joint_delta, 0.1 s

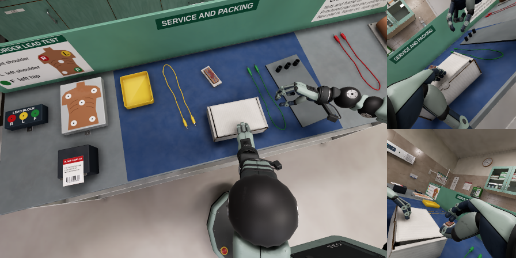R joints 108 44 34 90 -34 -21 -51, 571 -111 150, 5 73 -69, 68 48 55, 20, tips 13 23 104, 20 56 105, 5 56 105, -8 34 55. L joints 134 -3 24 126 10 35 13, 464 29 68, 7 -26 -96, -99 12 -10, 81, tips 13 29 91, 18 -108 92, 4 -109 92, -10 -109 90. Torso joints 743. Base. Camera 350 261 779, 29 -5 -95, -24 -97 -2

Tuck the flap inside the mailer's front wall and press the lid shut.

R575420449479564492421499t500499500i500501500m500500500r500500500 L489503493502494511492500t500500500i500501500m499502502r499501500 B500500500
